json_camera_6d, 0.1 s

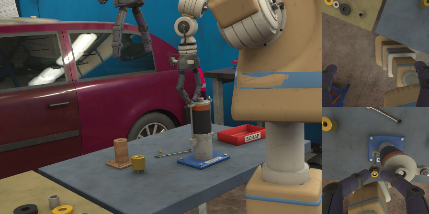R 100 -29 1331, 8 98 19, 76 -18 62, 15, tips 0 -16 146, 0 15 146. L -64 -133 920, 7 98 19, 43 -21 88, 126, tips 0 75 146, 0 -74 147. Base. Camera 470, -7 -98 -19
{"right": {"position": [0.100, -0.029, 1.331], "rotation": [-0.646, -0.096, 0.757, 0.760, -0.180, 0.625], "gripper": 0.015, "thumb": [0.000, -0.016, 0.146], "index": [0.000, 0.015, 0.146]}, "left": {"position": [-0.064, -0.133, 0.920], "rotation": [-0.901, -0.017, 0.434, 0.428, -0.206, 0.880], "gripper": 0.126, "thumb": [0.000, 0.075, 0.146], "index": [0.000, -0.074, 0.147]}, "base": [0.000, 0.000, 0.000]}

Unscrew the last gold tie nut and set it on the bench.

{"right": {"position": [0.100, -0.029, 1.331], "rotation": [-0.229, -0.167, 0.959, 0.971, -0.115, 0.212], "gripper": 0.014, "thumb": [0.000, -0.016, 0.146], "index": [0.000, 0.015, 0.146]}, "left": {"position": [-0.063, -0.133, 0.921], "rotation": [-0.901, -0.018, 0.434, 0.428, -0.206, 0.880], "gripper": 0.126, "thumb": [0.000, 0.075, 0.146], "index": [0.000, -0.074, 0.147]}, "base": [0.000, 0.000, 0.000]}
